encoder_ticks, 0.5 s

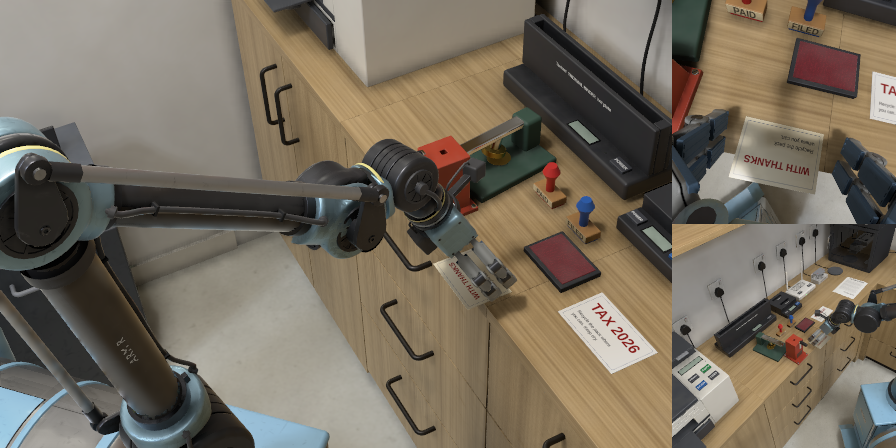R joints -58 -11 125 -8 61 15, 543 401 831, 35 34 -87, 71 -71 0, 120. Camera 784 -616 1911, -30 66 -69, 94 34 -8
1388,1928,3469,1957,2745,2219,120

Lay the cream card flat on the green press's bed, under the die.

1400,1955,3449,2015,2942,2192,120
